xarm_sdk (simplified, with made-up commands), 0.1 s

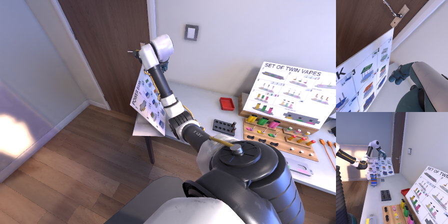R 550 -390 265, -1 0 -100, 85 -52 0, 69, tips 15 6 124, 24 88 126, 6 92 125, -10 40 66, -21 39 60. Base. Head -39 47. Camera 71 -55 646, 50 -43 -75, -64 -77 2
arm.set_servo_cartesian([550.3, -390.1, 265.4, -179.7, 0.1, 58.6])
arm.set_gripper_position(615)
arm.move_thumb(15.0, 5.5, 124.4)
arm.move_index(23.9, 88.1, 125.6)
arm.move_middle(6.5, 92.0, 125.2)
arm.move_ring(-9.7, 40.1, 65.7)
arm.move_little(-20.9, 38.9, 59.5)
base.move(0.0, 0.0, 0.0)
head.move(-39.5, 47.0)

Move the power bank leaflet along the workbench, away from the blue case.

arm.set_servo_cartesian([559.7, -384.2, 293.4, -179.0, 1.0, 67.1])
arm.set_gripper_position(419)
arm.move_thumb(14.8, 17.2, 124.3)
arm.move_index(23.9, 77.8, 125.2)
arm.move_middle(6.5, 80.0, 125.2)
arm.move_ring(-9.8, 40.1, 65.6)
arm.move_little(-20.8, 39.4, 59.4)
